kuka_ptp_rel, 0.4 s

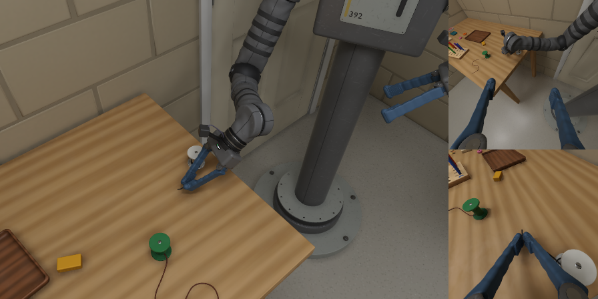R joints 20 15 -18 102 17 -113 -86, 609 -348 35, 51 -52 -69, -71 -70 0, 1. L joints 43 44 -25 137 -120 99 -57, 394 74 290, 15 -74 -66, -96 4 -27, 124. Camera 1180 -78 915, -62 -19 -76, -33 94 4

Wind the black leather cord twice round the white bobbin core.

R: PTP_REL {A1 -4.38, A2 2.28, A3 6.55, A4 3.01, A5 1.86, A6 -2.03, A7 1.47}
R: GRIP(0.4)
L: PTP_REL {A1 0.03, A2 -0.03, A3 -0.05, A4 -0.04, A5 -0.03, A6 0.01, A7 -0.01}
